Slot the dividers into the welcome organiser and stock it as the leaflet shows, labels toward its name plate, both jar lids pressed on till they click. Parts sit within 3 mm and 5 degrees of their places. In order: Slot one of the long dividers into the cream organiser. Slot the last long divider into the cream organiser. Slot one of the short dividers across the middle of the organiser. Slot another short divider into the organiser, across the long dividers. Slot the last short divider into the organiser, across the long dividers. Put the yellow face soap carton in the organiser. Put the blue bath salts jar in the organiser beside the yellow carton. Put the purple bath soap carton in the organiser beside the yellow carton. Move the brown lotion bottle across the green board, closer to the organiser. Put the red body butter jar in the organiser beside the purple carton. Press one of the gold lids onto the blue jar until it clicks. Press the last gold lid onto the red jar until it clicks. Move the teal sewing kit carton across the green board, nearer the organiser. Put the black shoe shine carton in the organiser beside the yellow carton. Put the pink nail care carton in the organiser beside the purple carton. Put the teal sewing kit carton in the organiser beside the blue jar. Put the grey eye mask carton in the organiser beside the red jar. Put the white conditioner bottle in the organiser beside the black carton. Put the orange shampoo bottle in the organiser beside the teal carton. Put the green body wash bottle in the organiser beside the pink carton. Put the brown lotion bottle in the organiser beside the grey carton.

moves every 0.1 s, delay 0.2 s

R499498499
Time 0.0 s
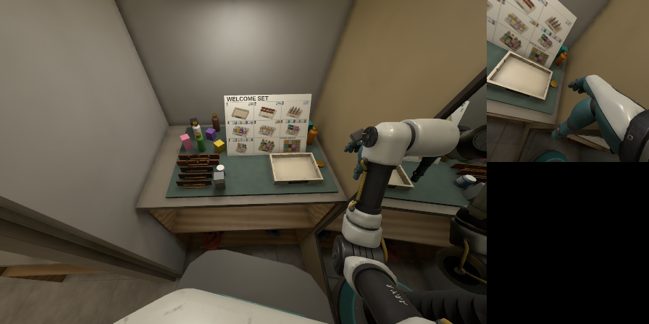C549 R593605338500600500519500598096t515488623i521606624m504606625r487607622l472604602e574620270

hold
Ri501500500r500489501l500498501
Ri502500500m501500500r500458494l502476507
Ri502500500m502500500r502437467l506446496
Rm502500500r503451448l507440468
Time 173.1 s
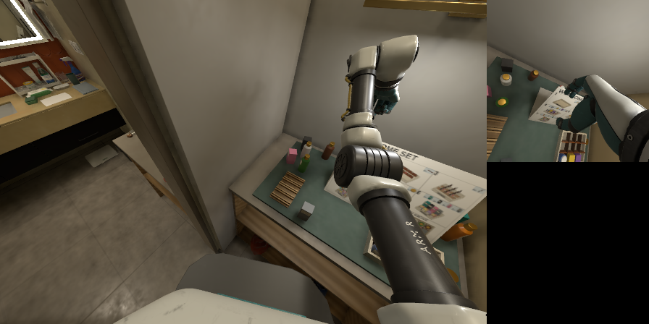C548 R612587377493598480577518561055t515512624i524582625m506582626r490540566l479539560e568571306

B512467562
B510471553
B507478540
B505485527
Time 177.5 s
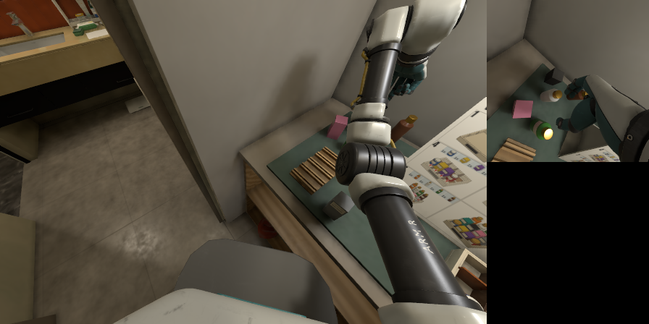C556 R609583362493598480577518561055t515512624i524582625m506582626r490540566l479539560e567576297

hold
hold
hold
R509499499502498502500t500505500i500495500m500495500
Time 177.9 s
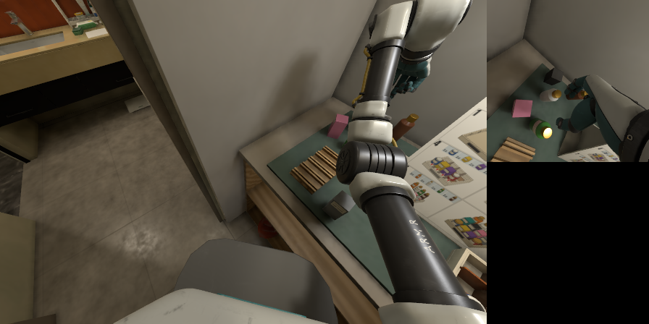C556 R609582362493598480577518561055t515512624i524582625m506582626r490540566l479539560e567576297

R521497497504496504500
R535496496506495506500t499505500i500495500m500494500
R543498495507494508500t499504500i500495500m500495500
R547502495508494509500t500504500
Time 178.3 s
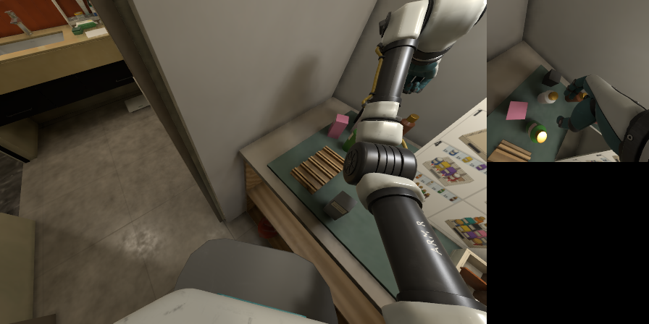C556 R615582361490598483574518564047t516516624i524578625m506577626r490540566l479539560e571576296

R547505494509495510500i500499500m500498499
R544510494509498510500t501507499i500497500m500496499r500500497l500500498
R540514494509500509500t500501500i500499500m500499500r501500500l500500499
R530516495508501507500m500501500r500500501l500500501
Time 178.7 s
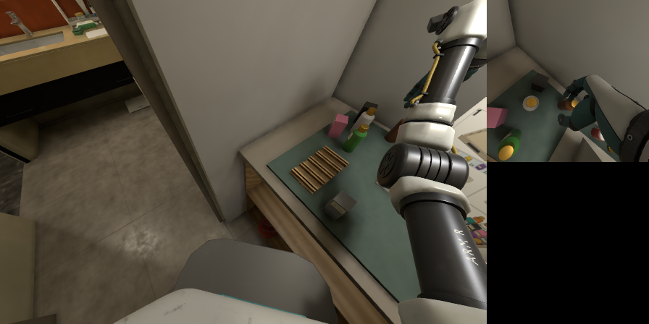C556 R633584360478597492567520572038t515520624i524574625m506573625r490540566l479539560e585572291

R520514496506502505500i500501500l500500501
R509508497504502503500
R502502498502501501500
hold
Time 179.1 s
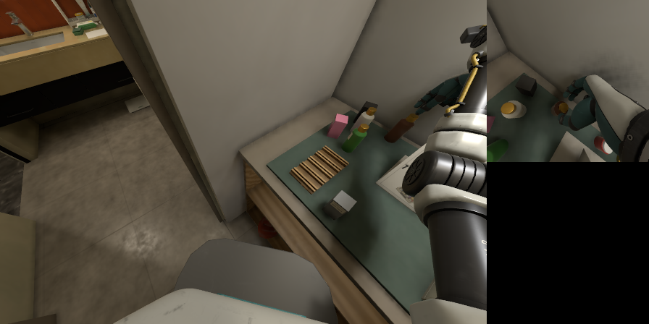C556 R644590359469595502566520573037t515521624i524573625m506573625r490540566l479539560e596572284

hold
hold
hold
R498499499
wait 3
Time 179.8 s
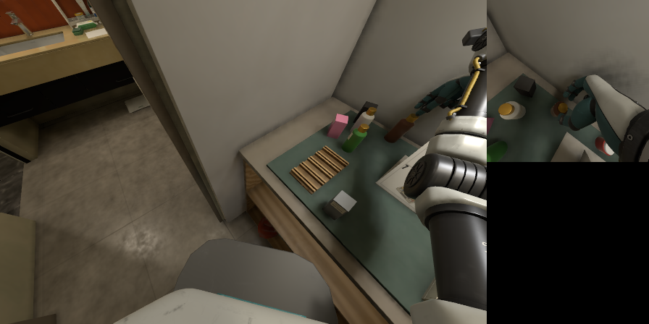C556 R644591359469595503566520573037t515521624i524573625m506573625r490540566l479539560e596573284

R498506498
R498513498
R499517498
R499513499
R499507499
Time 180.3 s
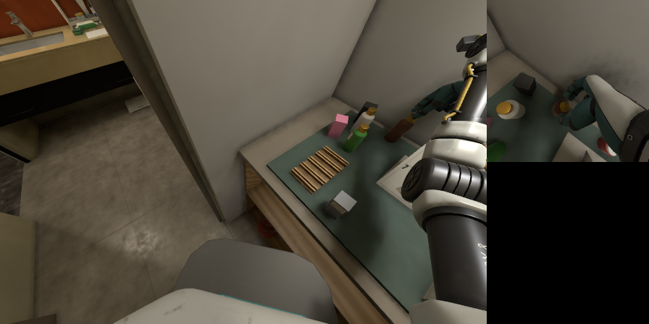C556 R644594359469595502566520573037t515521624i524573625m506573625r490540566l479539560e596575283

hold
hold
R498498498
hold
hold
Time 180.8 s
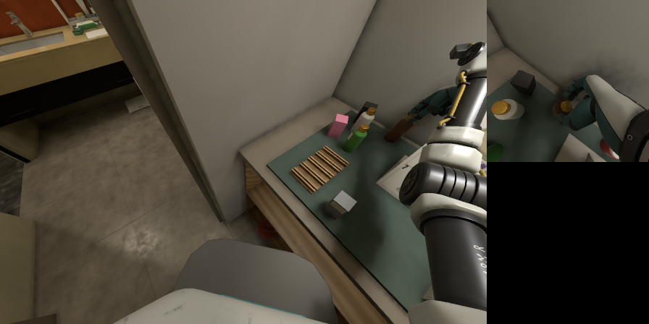C556 R644597359469595502566520573037t515521624i524573625m506573625r490540566l479539560e596577283

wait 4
R499497499
hold
hold
hold
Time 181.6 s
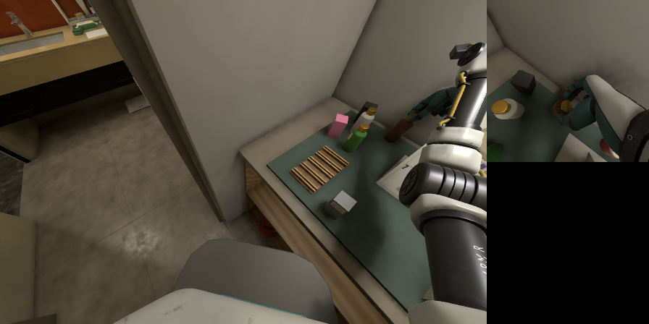C556 R644597359469595502566520573037t515521624i524573625m506573625r490540566l479539560e596577282

Rt500505500i500495500m500496500
hold
Ri500495500m500496500
Rt500504500i500495500m500496500
Ri500495500m500496500
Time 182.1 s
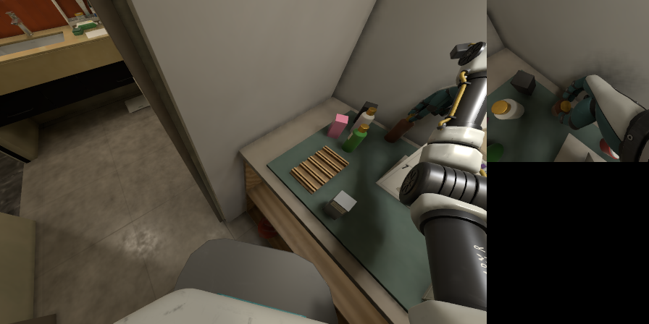C556 R644597359469595502566520573030t515524624i524569625m506570625r490540566l479539560e596577282

Rt500503500i500495500m500496500
Rt500504500i500495500m500496500
Rt500499500i500495500m500496500
Rt500501500i500499500m500501500
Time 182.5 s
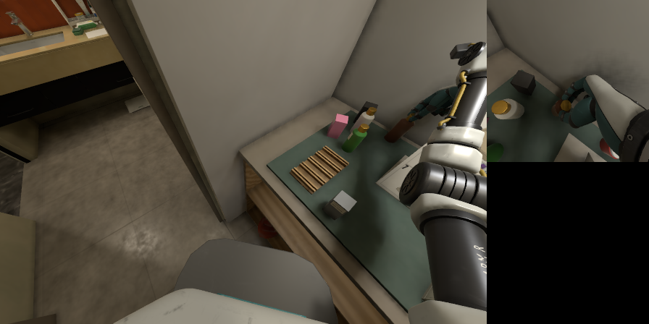C556 R644597359469595502566520573022t515527624i524564625m506565625r490540566l479539560e596577283

Rt500506498i499498499m500499499r500500499
Rt501512498i499497499m500498499r500500497l501500497
Rt501512497i499495498m500496498
Rt501510498m500495499r500500497
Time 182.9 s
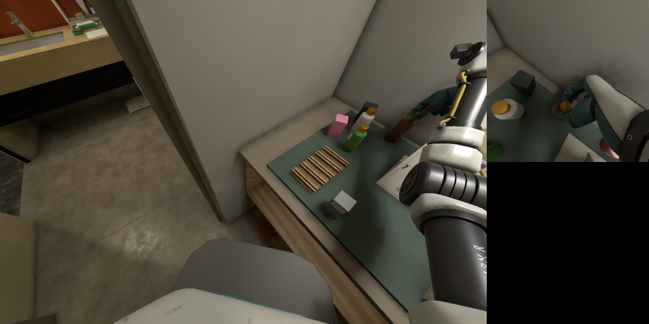C556 R644597359469595502566520573020t515528624i524562626m506564625r490540566l479539559e596577282

Ri499493498r500500497l501500497
hold
Rr500500497
Rt501510497i499494498r500501497l500500498
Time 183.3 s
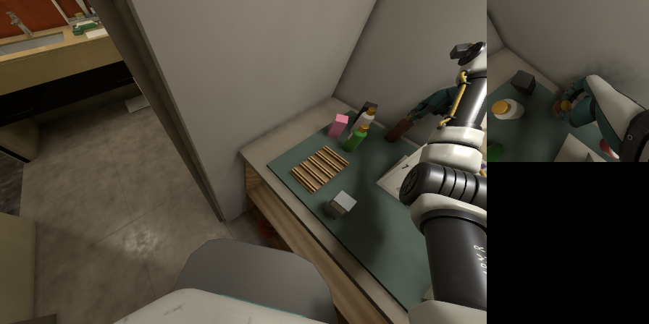C556 R644597359469595503566520573019t515529624i524562625m507563625r490540561l479539555e596577282

hold
R499493498500499500500
R500483497r500501498l500501499
R503475492501498500500
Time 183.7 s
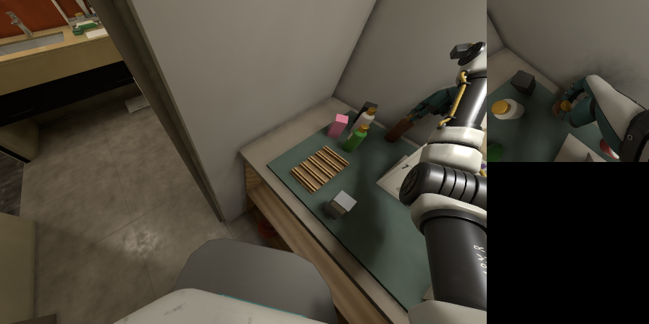C556 R644597359469595503566520573019t515529624i524562625m507563625r490541559l479539553e596577282

R506472486
R511474478r499501499l500501499
R516477471
R521479465
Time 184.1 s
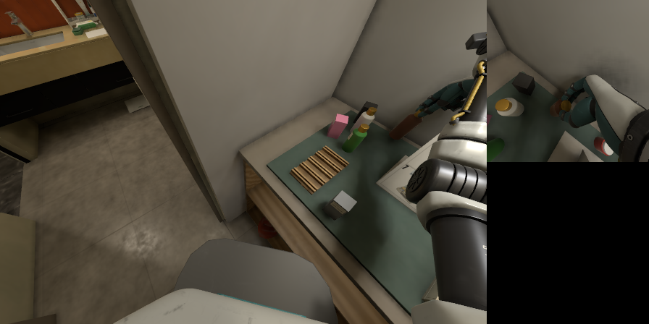C556 R645590357469595502564519574019t515529624i524562625m507563625r490541557l479540552e598574282

R523480462
R524483461
R525487459
R527492457
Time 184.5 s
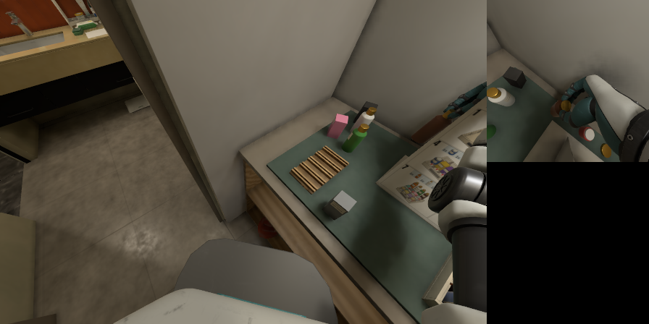C556 R653582345469595503564519574019t515529624i524562625m507563625r490542556l478541551e605573276

R528495457
R528497458
R526498461
R524498465
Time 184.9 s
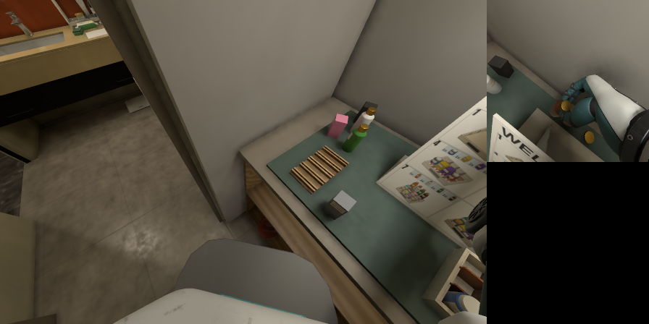C556 R665579329469595502564519574019t515529624i524562625m507563625r490542556l478541551e615573264

R522499468
R520499472
R517500476
R512499483
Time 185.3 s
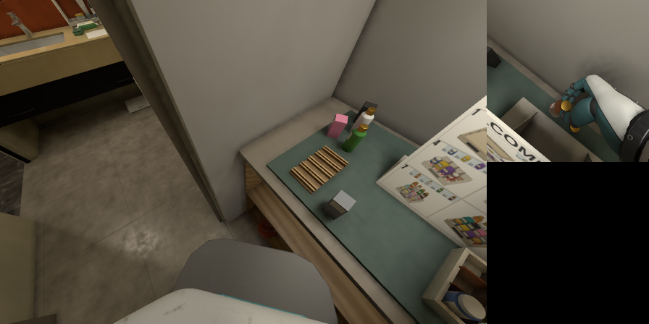C556 R676580314468595502564520574019t515529624i524562625m507563625r490542556l478541551e622570251

Rt502510498m499495498r500501499l500501499
hold
R498497499
hold
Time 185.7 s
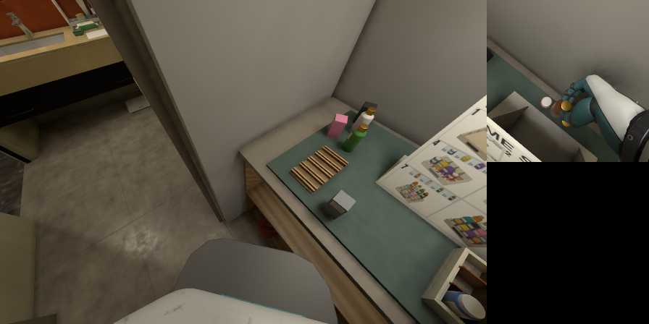C556 R681580308468595503564519574019t515529624i524562625m506563625r490543556l478542551e623569249

R498498498
hold
hold
R500504501500501499500
